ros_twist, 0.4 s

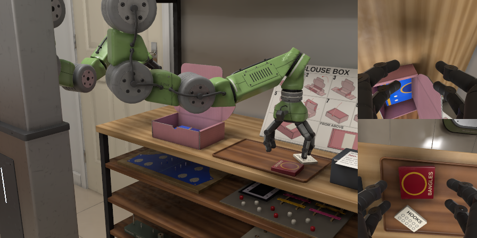R 486 -424 851, 0 0 -100, -12 99 0, 90, tips 18 -54 147, 18 53 147, -18 53 147, -18 -53 147. L 558 219 957, 33 -20 -92, 94 1 34, 54, tips 19 35 146, 18 -35 147, -18 -35 147, -18 35 147. Base. Camera -553 -923 1266, 72 64 -28, 67 -75 -1

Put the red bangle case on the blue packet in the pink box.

right_twist: {linear: {x: 0.000, y: 0.001, z: -0.032}, angular: {x: 0.00, y: 0.00, z: -0.02}}
right_gripper: {position: 0.091}
right_thumb: {thumb_x: 0.000, thumb_y: 0.000, thumb_z: 0.000}
right_index: {index_x: 0.000, index_y: 0.000, index_z: 0.000}
right_middle: {middle_x: 0.000, middle_y: 0.000, middle_z: 0.000}
right_ring: {ring_x: 0.000, ring_y: 0.000, ring_z: 0.000}
left_twist: {linear: {x: 0.000, y: 0.000, z: 0.000}, angular: {x: 0.00, y: 0.00, z: 0.00}}
left_gripper: {position: 0.054}
left_thumb: {thumb_x: 0.000, thumb_y: 0.000, thumb_z: 0.000}
left_index: {index_x: 0.000, index_y: 0.000, index_z: 0.000}
left_middle: {middle_x: 0.000, middle_y: 0.000, middle_z: 0.000}
left_ring: {ring_x: 0.000, ring_y: 0.000, ring_z: 0.000}
cmd_vel: {linear: {x: 0.000, y: 0.000}, angular: {z: 0.000}}
